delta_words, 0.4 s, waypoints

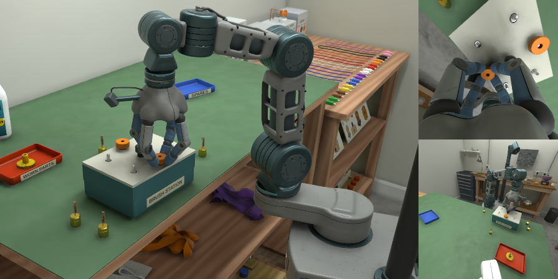R -80 491 922, 0 100 0, 41 0 91, 22, tips 0 -21 156, 20 0 156, 0 20 157, -21 0 157. Base. Camera 1653, 2 44 90, 100 -5 0

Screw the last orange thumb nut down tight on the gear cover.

R right 0 ccw 2 close 15t500512494i481500490m499480489r521500489 B500500500
